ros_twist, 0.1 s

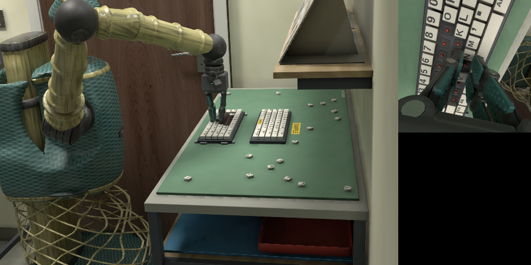R 601 -192 48, 0 0 -100, -100 9 0, 16. Base. Camera 805 -1936 600, -14 93 -33, 99 13 -7

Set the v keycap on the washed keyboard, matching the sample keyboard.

twist: {linear: {x: 0.000, y: 0.000, z: 0.000}, angular: {x: 0.00, y: 0.00, z: 0.00}}
gripper: {position: 0.026}
cmd_vel: {linear: {x: 0.000, y: 0.000}, angular: {z: 0.00}}
